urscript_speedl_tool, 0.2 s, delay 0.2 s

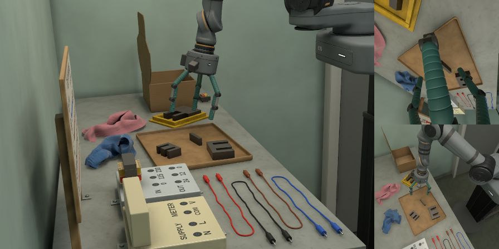R -7 461 1580, -23 97 -10, 88 25 40, 128. Camera 537, -1 30 95, 100 5 0

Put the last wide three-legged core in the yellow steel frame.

speedl(in_tool([-0.256, -0.026, 0.007, 0.27, 0.15, 0.38]), a=5)
rq_move(1)
